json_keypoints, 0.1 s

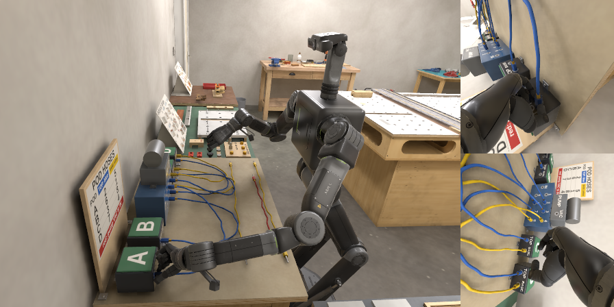R 430 -258 161, 59 -35 -72, 51 86 0, 13, tips 17 28 106, 17 67 107, 7 44 74, -10 40 66, -22 39 59. L 620 410 42, 83 8 -55, 8 96 26, 10, tips 23 -29 106, 18 -63 107, 6 -44 63, -10 -43 57, -22 -41 51. Base. Camera 482 1093 784, -10 -90 -43, -99 9 5
{"right": {"points": [358.9, -215.7, 248.3, 421.8, -272.2, 161.5, 438.5, -243.8, 161.5], "thumb": [17.2, 27.6, 106.4], "index": [17.3, 67.0, 107.4], "middle": [6.6, 43.9, 73.8], "ring": [-10.2, 39.9, 65.7], "little": [-21.6, 38.9, 59.0]}, "left": {"points": [520.3, 400.5, 108.2, 621.4, 424.7, 46.3, 619.1, 396.1, 38.5], "thumb": [22.8, -29.1, 106.3], "index": [18.0, -63.1, 107.3], "middle": [6.5, -44.4, 63.4], "ring": [-10.3, -42.6, 56.5], "little": [-21.8, -41.4, 51.4]}, "base": [0.0, 0.0, 0.000]}

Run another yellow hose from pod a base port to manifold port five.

{"right": {"points": [349.1, -225.9, 242.4, 409.4, -285.1, 155.6, 427.3, -257.5, 155.5], "thumb": [17.1, 27.4, 106.4], "index": [16.9, 67.0, 107.3], "middle": [6.6, 44.0, 73.5], "ring": [-10.3, 39.9, 65.6], "little": [-21.0, 38.7, 58.8]}, "left": {"points": [513.5, 400.0, 117.8, 614.3, 426.4, 56.2, 612.0, 395.1, 47.7], "thumb": [17.8, -27.1, 106.3], "index": [17.0, -66.1, 107.3], "middle": [6.5, -42.4, 71.4], "ring": [-10.3, -40.6, 63.5], "little": [-20.8, -39.4, 57.4]}, "base": [-0.1, 0.0, 0.000]}
